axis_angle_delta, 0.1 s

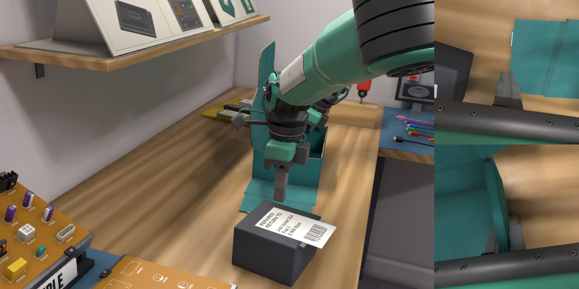R 551 -304 21, 40 -3 -92, -8 -100 0, 10. L 557 97 58, 0 0 -100, -16 -99 0, 0. Base. Camera 525 917 468, 18 -92 -36, -98 -21 5

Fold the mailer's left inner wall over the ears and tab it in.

right position: 0.3 0.1 -1.9; rotation: -0.31 -0.90 -0.30 1.2; gripper: 0.8
left position: 0.2 1.2 -3.1; rotation: 0.00 0.01 1.00 4.5; gripper: 0.0
base: 0.0 0.0 0.0
